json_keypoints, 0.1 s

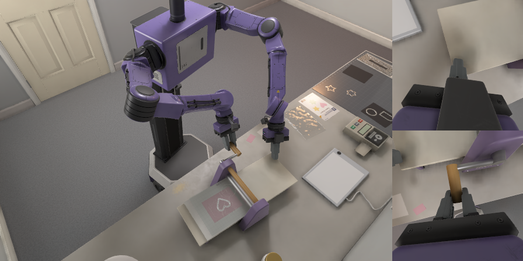R 466 -158 969, 40 -12 -91, -31 -95 -1, 22. L 629 -58 933, 38 -36 -85, -68 -73 0, 0. Camera 755 -726 1832, -41 48 -78, 77 64 0
{"right": {"points": [417.8, -143.9, 1078.2, 472.1, -138.4, 969.4, 459.1, -178.3, 968.9]}, "left": {"points": [582.7, -15.6, 1035.7, 621.9, -65.6, 933.4, 635.5, -50.9, 933.5]}}

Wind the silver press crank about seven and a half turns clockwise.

{"right": {"points": [415.0, -165.6, 1133.9, 467.9, -165.8, 1025.0, 458.0, -196.9, 1025.1]}, "left": {"points": [585.2, -17.0, 1014.5, 622.1, -65.5, 910.6, 635.7, -50.9, 910.6]}}
